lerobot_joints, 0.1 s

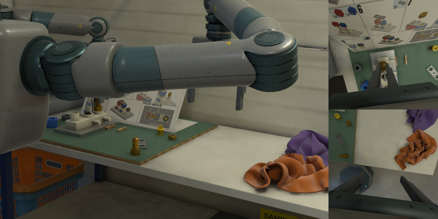R joints 116 78 -91 124 -72 107 -131, 417 -434 220, 0 0 -100, 0 -100 0, 128. L joints 99 28 -96 90 -82 88 -119, 652 132 109, 0 0 -100, 0 -100 0, 18. Torso joints 546. Base. Camera -775 -967 495, 84 49 -23, 51 -86 4
{"right_j1.pos": 115.5, "right_j2.pos": 78.1, "right_j3.pos": -90.7, "right_j4.pos": 124.1, "right_j5.pos": -71.6, "right_j6.pos": 106.8, "right_j7.pos": -131.2, "right_grip.pos": 100, "left_j1.pos": 98.9, "left_j2.pos": 28.2, "left_j3.pos": -96.5, "left_j4.pos": 90.1, "left_j5.pos": -82.2, "left_j6.pos": 87.7, "left_j7.pos": -118.7, "left_grip.pos": 14, "t1.pos": 546.1, "forward.pos": 0.0, "left.pos": 0.0, "turn_left.pos": 0.0}

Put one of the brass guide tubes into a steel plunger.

{"right_j1.pos": 115.5, "right_j2.pos": 78.1, "right_j3.pos": -90.7, "right_j4.pos": 124.1, "right_j5.pos": -71.6, "right_j6.pos": 106.8, "right_j7.pos": -131.2, "right_grip.pos": 100, "left_j1.pos": 98.5, "left_j2.pos": 28.3, "left_j3.pos": -96.7, "left_j4.pos": 90.4, "left_j5.pos": -82.7, "left_j6.pos": 87.3, "left_j7.pos": -118.5, "left_grip.pos": 0, "t1.pos": 546.1, "forward.pos": 0.0, "left.pos": 0.0, "turn_left.pos": 0.0}
